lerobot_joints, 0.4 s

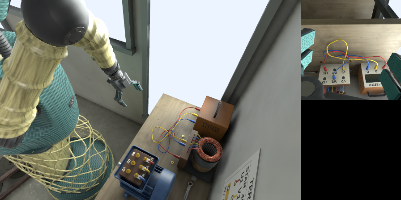R joints 143 2 56 134 94 54 -18, 481 82 974, 43 -13 -89, 62 76 20, 112. Torso joints 592. Camera 582 -552 1709, 0 64 -76, 100 2 2
{"j1.pos": 143.3, "j2.pos": 1.5, "j3.pos": 56.4, "j4.pos": 134.4, "j5.pos": 94.4, "j6.pos": 54.3, "j7.pos": -18.2, "grip.pos": 100, "t1.pos": 591.6}

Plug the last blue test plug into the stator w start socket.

{"j1.pos": 144.6, "j2.pos": -2.0, "j3.pos": 59.9, "j4.pos": 134.0, "j5.pos": 97.6, "j6.pos": 56.4, "j7.pos": -14.8, "grip.pos": 100, "t1.pos": 591.5}
